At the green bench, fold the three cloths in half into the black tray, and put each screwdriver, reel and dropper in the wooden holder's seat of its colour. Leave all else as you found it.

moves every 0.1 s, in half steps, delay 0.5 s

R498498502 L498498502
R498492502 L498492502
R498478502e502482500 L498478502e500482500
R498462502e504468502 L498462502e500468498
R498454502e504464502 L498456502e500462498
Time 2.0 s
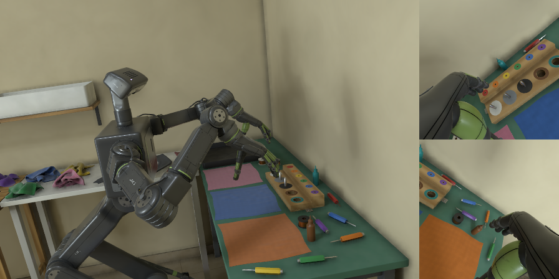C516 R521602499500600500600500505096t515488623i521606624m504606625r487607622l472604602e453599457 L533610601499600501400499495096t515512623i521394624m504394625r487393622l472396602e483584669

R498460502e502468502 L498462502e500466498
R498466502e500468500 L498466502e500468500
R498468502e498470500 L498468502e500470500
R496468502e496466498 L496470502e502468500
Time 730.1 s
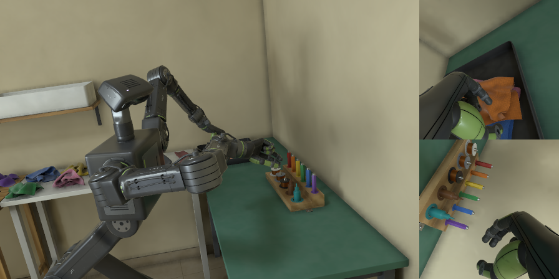C516 R544611538585547476529497596029t514525624i523569626m506569625r490541566l479539560e485578453 L496641691500600500409500458020t515479625i515431626m506456574r490460566l479461560e438536649

L502506502l500500501
L502508500500502500500t499511503m500500502
L500508500
L500506500
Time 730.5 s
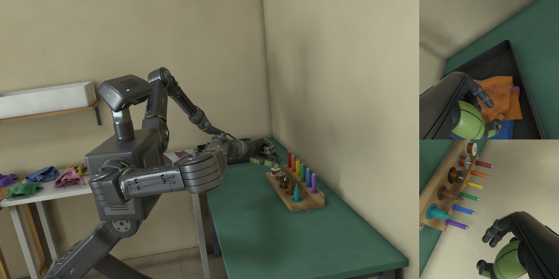C516 R544611538585547476529497596029t514525624i523569626m506569625r490541566l479539560e485578453 L496643692500600500408500462009t516472624i516438625m507457574r490460566l479461559e439538651

L500506500
L500508500
L500508500
L500508500
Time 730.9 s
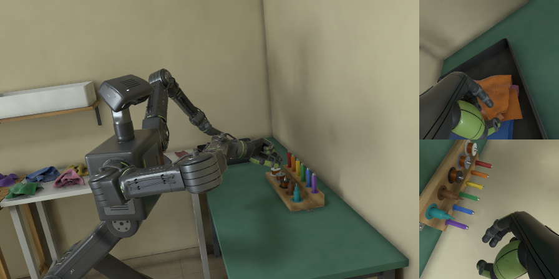C516 R544611538585547476529497596029t514525624i523569626m506569625r490541566l479539560e485578453 L497645693500600500407500464011t515471625i515435625m507456575r490460566l478461559e439540653

L500508498
L498508500
L498506500
L500502500
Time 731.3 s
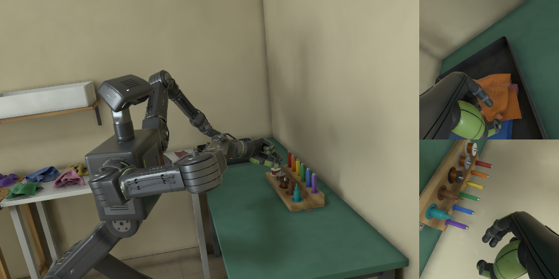C516 R544611538585547476529497596029t514525624i523569626m506569625r490541566l479539560e485578453 L497647693500600500407500464012t515473625i515435626m507456575r490460566l478461559e438542654

L500500498
L500500498
hold
hold
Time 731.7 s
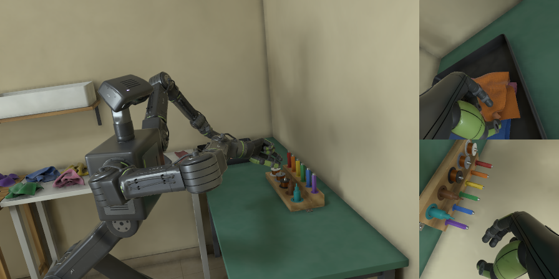C516 R544611538585547476529497596029t514525624i523569626m506569625r490541566l479539560e485578453 L497650694500600500407500464012t515473625i515435626m507456575r490460566l478461559e438544656

hold
L500500498
L500504498
L500508500
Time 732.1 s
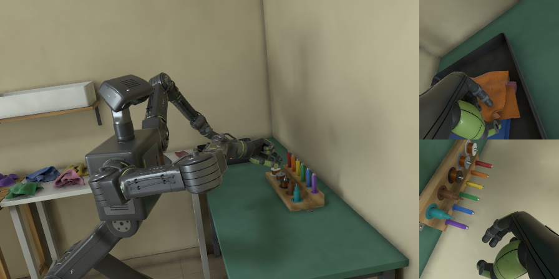C516 R544611538585547476529497596029t514525624i523569626m506569625r490541566l479539560e485578453 L497651694500600500407500464012t515473625i515435626m507456575r490460566l478461559e437545657

L500508500
L500508500
L500508500
L500504500
L500500498
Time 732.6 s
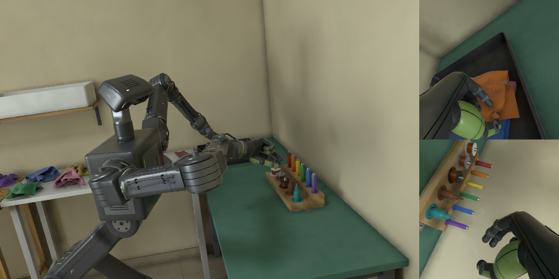C516 R544611538585547476529497596029t514525624i523569626m506569625r490541566l479539560e485578453 L497651694500600500407500464012t515473625i515435626m507456575r490460566l478461559e437546657

hold
hold
hold
Lt500494500i501506500
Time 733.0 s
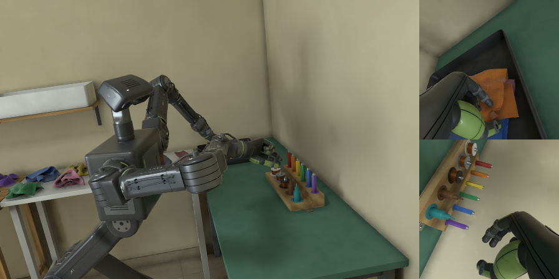C516 R544611538585547476529497596029t514525624i523569626m506569625r490541566l479539560e485578453 L498654694500600500407500464012t515473625i515435626m507456575r490460566l478461559e437548659

hold
Lt500494500i501506500
Lt500494500i500506500
Lt500495500i500506500
Lt500495500i501506500
Lt500494500i501507499
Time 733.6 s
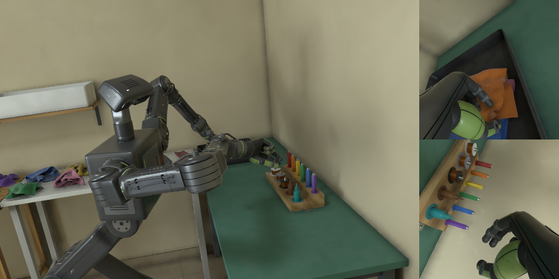C516 R544611538585547476529497596029t514525624i523569626m506569625r490541566l479539560e485578453 L498654694500600500407500464011t515472625i515436626m506457575r490460566l478461559e437548659

Lt500494499i501507498
Lt500493499i501506498
Li500503499
Lt500493498i501507498m500500499r500500499
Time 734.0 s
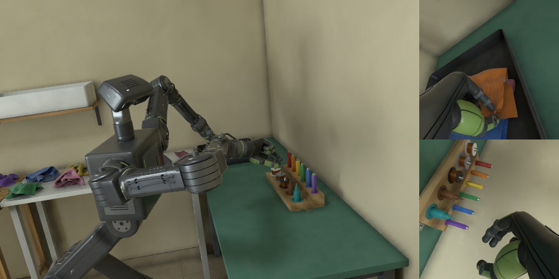C516 R544611538585547476529497596029t514525624i523569626m506569625r490541566l479539560e485578453 L498654694500600500407500464000t515464625i516444626m506457575r490460566l478461559e437548659

Lt501488495i502513495m500500497r500500497l501500498
Lt501484493i503518493
Lm500500497r500500497l501500497
Lm500500497r500500497
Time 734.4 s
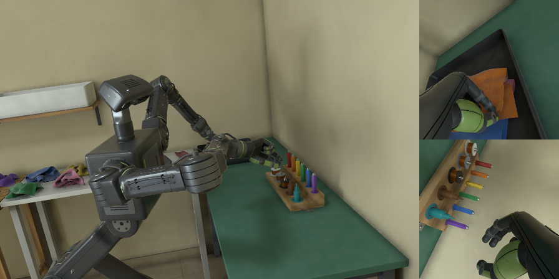C516 R544611538585547476529497596029t514525624i523569626m506569625r490541566l479539560e485578453 L498654694500600500407500464000t515460625i516446626m506457574r490460566l478461559e437548659

Lm500500497r500500497l500500498
Lm500500497r500500497l500500498
Lm500500497r500500497l500499498
Lm500500497l500499498
Lm500500497r500499498l500499498
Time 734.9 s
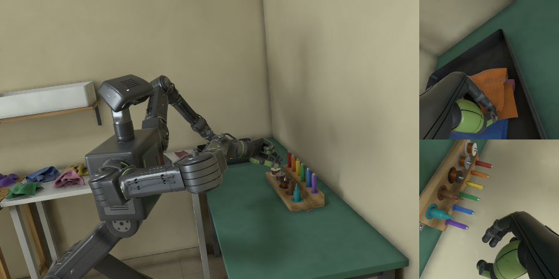C516 R544611538585547476529497596029t514525624i523569626m506569625r490541566l479539560e485578453 L498654694500600500407500464000t515459624i516447626m506456571r490460563l479461557e437548659

L498498494m500500497l500499498
L498496490m500499498r500499498
L498496488r499499499l500499499
L500496488m500499499r499499499
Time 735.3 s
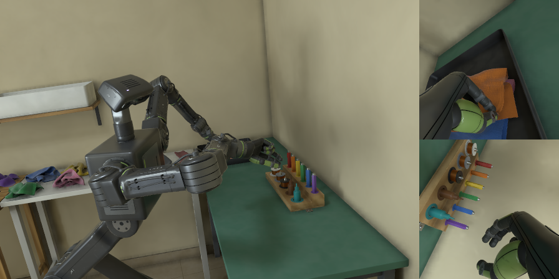C516 R544611538585547476529497596029t514525624i523569626m506569625r490541566l479539560e485578453 L498654694500600500407500464000t514459624i516447626m506456567r490460560l479460554e437548659

L498496486r500499499
L498498486r500498499
L500498486
L498498486
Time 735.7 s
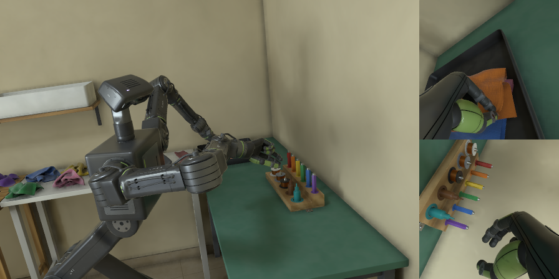C516 R544611538585547476529497596029t514525624i523569626m506569625r490541566l479539560e485578453 L497654693500600500407500464000t514459624i516447626m506456563r490459557l478459552e435548659

L498496486
L498496488
L498498490
hold
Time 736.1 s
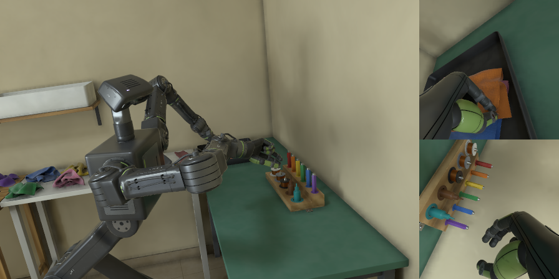C516 R544611538585547476529497596029t514525624i523569626m506569625r490541566l479539560e485578453 L497654691500600500407500464000t514459624i516447626m506455563r490458556l478458551e434548659

L500498496
hold
hold
hold
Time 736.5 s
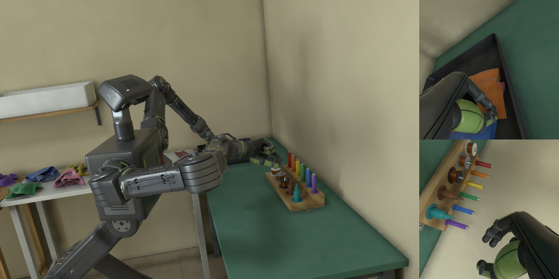C516 R544611538585547476529497596029t514525624i523569626m506569625r490541566l479539560e485578453 L497654688500600500407500464000t514459624i516447626m506455563r490457556l478458551e431548660

Lt502487495i503515494m500500501r500500501
Lt501496498i501505498m500501505r500502503l501502502
Lt500507500i498494499m500501509r500501505l501502506
Lt500511500i498490499m500499507r500501505l501502507
Li498489500m500500506l500501505
Li499494500m500500502r500500502
Lm500501501r500500502l500500502
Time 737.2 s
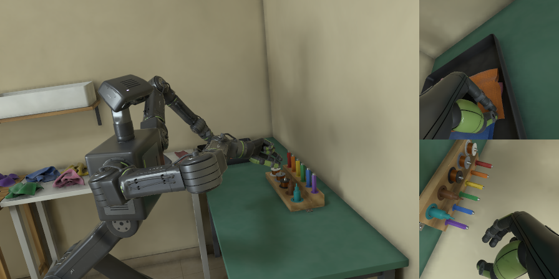C516 R544611538585547476529497596029t514525624i523569626m506569625r490541566l479539560e485578453 L497654688500600500407500464000t515459624i518447626m506455565r490458557l478459552e431548660

Lm500501501r500500502
Lr500500502
hold
Lr500501501
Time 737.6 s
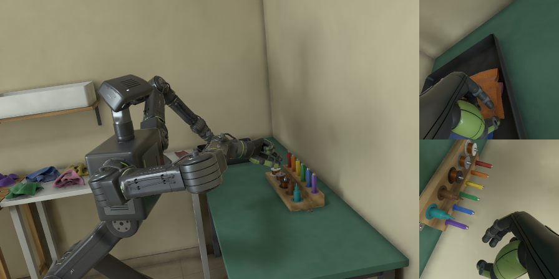C516 R544611538585547476529497596029t514525624i523569626m506569625r490541566l479539560e485578453 L497654688500600500407500464007t515469624i515438625m507456573r490459562l479461558e431548660

Lr500501501
hold
L500494498t500504500i500496500
L500492498
L498486498
L498478498
L500472500
L500468502
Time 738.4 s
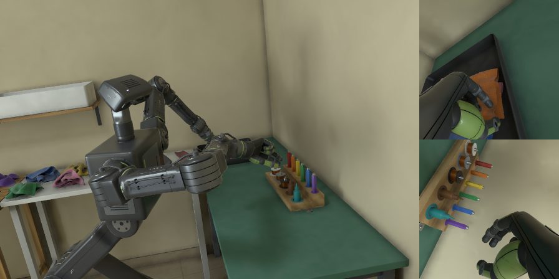C516 R544611538585547476529497596029t514525624i523569626m506569625r490541566l479539560e485578453 L497654688500600500407500464008t515470624i515437625m507457574r490460566l479461560e431548660

L498466506
L498464508
L498468510
L498472508
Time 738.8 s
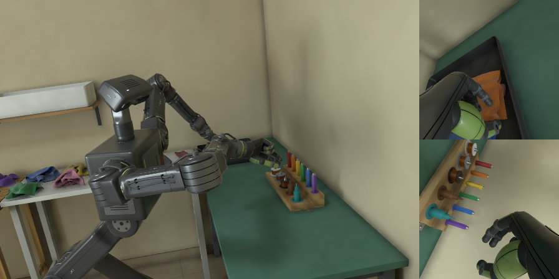C516 R544611538585547476529497596029t514525624i523569626m506569625r490541566l479539560e485578453 L497651688500600500407500464013t515473624i515433625m507457574r490460566l479461560e432546658

L498478508
L498484504
L498490502
hold
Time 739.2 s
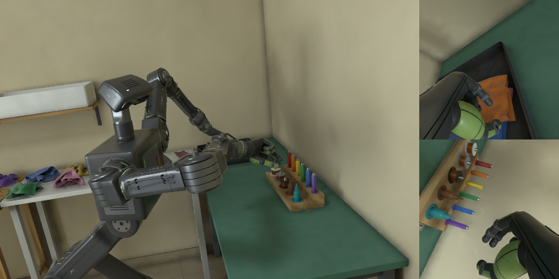C516 R544611538585547476529497596029t514525624i523569626m506569625r490541566l479539560e485578453 L497643689500600500407500464013t515473624i515433625m507457574r490460566l479461560e437539652

hold
hold
L498498506
L498496516
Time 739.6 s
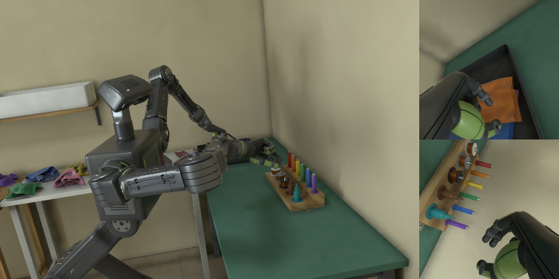C516 R544611538585547476529497596029t514525624i523569626m506569625r490541566l479539560e485578453 L497640691500600500407500464013t515473624i515433625m507457574r490460566l479461560e440536648

L496496532
L494496546500498500500
L495496558
L495494566500496500500
L493494572
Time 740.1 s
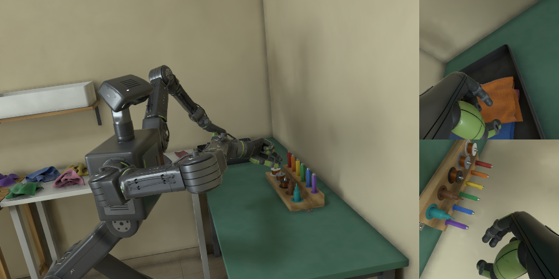C516 R544611538585547476529497596029t514525624i523569626m506569625r490541566l479539560e485578453 L497639692500600500407500464013t515473624i515433625m507457574r490460566l479461560e441536648

L493494570502496500500
L493494570
L495494570500496500500
L495494570
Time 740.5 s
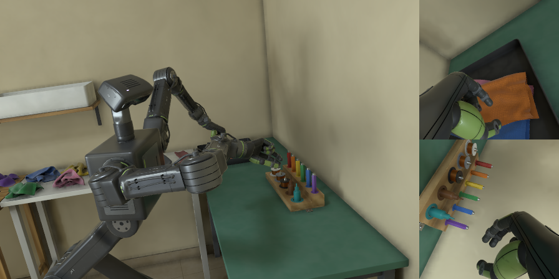C516 R544611538585547476529497596029t514525624i523569626m506569625r490541566l479539560e485578453 L496639702500600500407500463013t515473624i515433625m507457574r490460566l479461560e445539650

L493496568502496500500
L493496564
L495494554
L494494536500498498500
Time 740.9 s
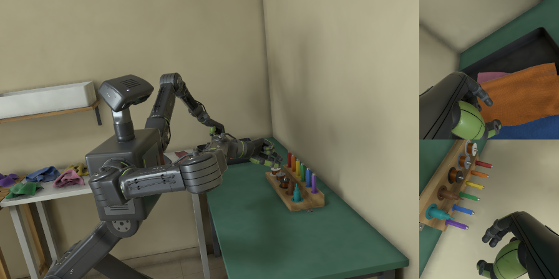C516 R544611538585547476529497596029t514525624i523569626m506569625r490541566l479539560e485578453 L495638718500600500408500461013t515473624i515433625m507457574r490460566l479461560e450546655

L496496520
L498496508
hold
hold
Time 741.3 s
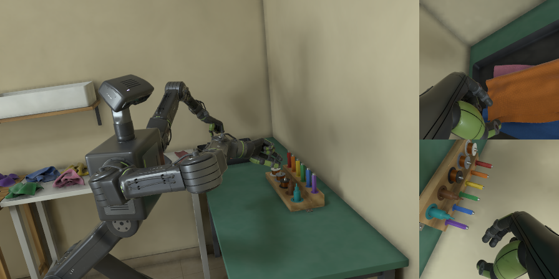C516 R545611538585547476529497596029t514525624i523569626m506569625r490541566l479539560e485578453 L494638733499600500409499459013t515473624i515433625m507457574r490460566l479461560e453557661

hold
hold
hold
L500496498
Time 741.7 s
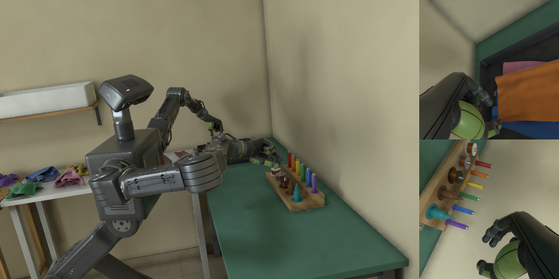C516 R544611538585547476529497596029t514525624i523569626m506569625r490541566l479539560e485578452 L494637739500600500409500458013t515473624i515433625m507457574r490460566l479461560e453563664

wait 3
Rt501488500i500512500m500512500 L500494496t500513500i500487500
R496498498t501476500i500524500m500524500 L500490492t500525500i500475500
R494496496t501469500i500532499m500532500 L502482488t500530500i500470500
R494494492t500474498i500524498m500525499 L502476484t500524499i500477499
R492494490t500486498 L502472482t500516498i500486498
R490494490i500504499 L504468480
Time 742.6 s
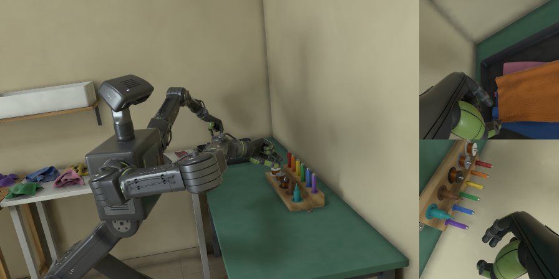C516 R544611538585547476529497596035t515522624i524572626m506572626r490541566l479539560e485578453 L494637739500600500409500458018t515476624i515430625m507457574r490460566l479461560e453562664

R488494490m500501500 L506468478
R486494490 L506472476
R486494490 L508476474500504500500
R486494488 L510480472500506500500
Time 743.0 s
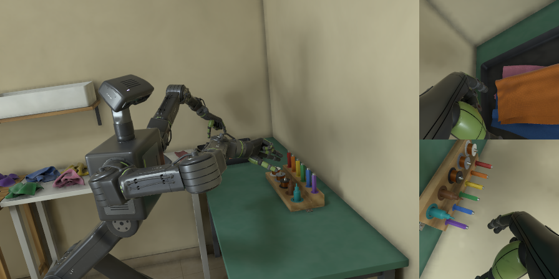C516 R543610537585547476529497596096t515491624i524603625m506604625r490541566l479539560e485577452 L494633737500600500409500458065t515507624i515398625m507457574r490460566l479461560e453559662

R484494488 L512484470500506500500
R484494488 L514484468500506500500
R484492488 L516484468500506500500
R486492488 L516484468500506500500
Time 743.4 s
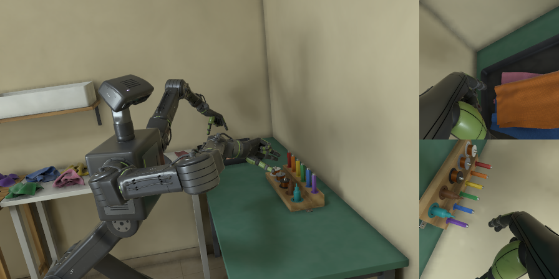C516 R541609536585547476529497596096t515488623i524606624m506606625r490541566l479539560e483577450 L496627732500600500409500458072t515512623i515394624m507457574r490460566l479461560e454552658

R486494488502500500500 L514486468500506500500
R484494488 L514486468500508500500
R484494488 L514486468500508500500e510486484
R488492490 L514484468500506500500
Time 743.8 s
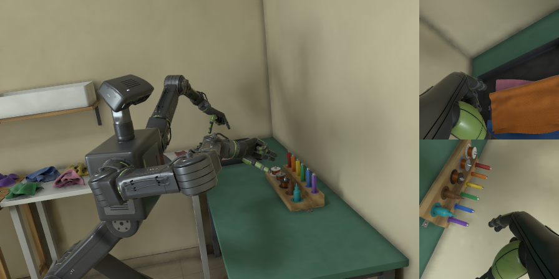C516 R537608533585547476529497596096t515488623i524606624m506606625r490541566l479539560e481576447 L499624725500600500407500463072t515512623i515394624m507457574r490460566l479461560e454546654

R488494490 L514486468500506500500
R488494490 L514486468500506500500
R490494492 L512486472500506500500
R492496494 L510488476498506500500
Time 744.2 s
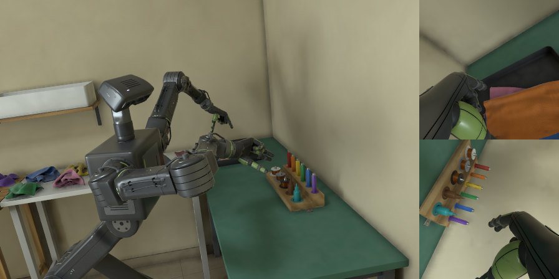C516 R534607531585547476529496596096t515488623i524606624m506606625r490541566l479539560e480576445 L502622719500600501405500468072t515512623i515394624m507457574r490460566l479461560e455543651

L508492482
R496498496 L504496488500502500500
hold
hold
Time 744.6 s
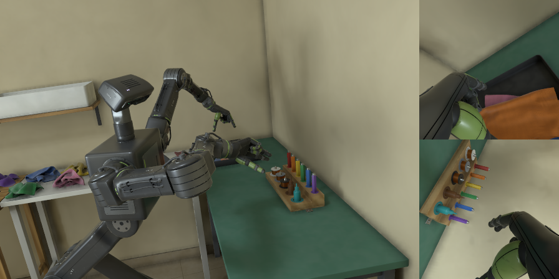C516 R532606529585547476529496596096t515488623i524606624m506606625r490541566l479539560e479575443 L506619712500600501404500472072t515512623i515394624m507457574r490460566l479461560e456539647

hold
hold
L498496498
hold
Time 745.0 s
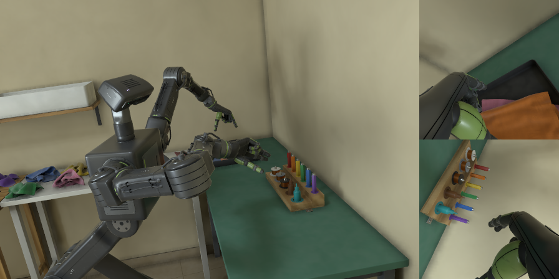C516 R531606529585547476529496596096t515488623i524606624m506606625r490541566l479539560e478575442 L507618709500600500403500475072t515512623i515394624m507457574r490460566l479461560e456538645

hold
hold
hold
hold
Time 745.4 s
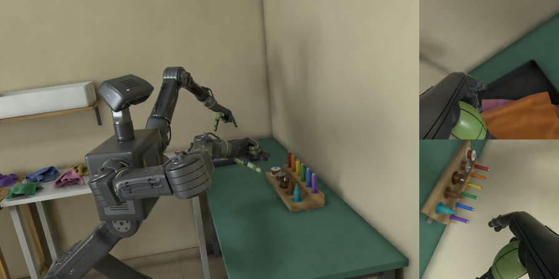C516 R531606529585547476529496596096t515488623i524606624m506606625r490541566l479539560e478575442 L507618709500600500403500475072t515512623i515394624m507457574r490460566l479461560e456537645

hold
hold
hold
hold
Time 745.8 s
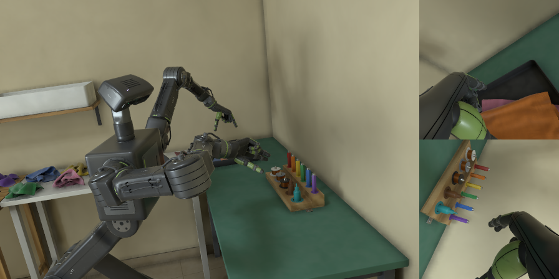C516 R531606529585547476529496596096t515488623i524606624m506606625r490541566l479539560e478575442 L507618709500600500403500475072t515512623i515394624m507457574r490460566l479461560e456537645

done
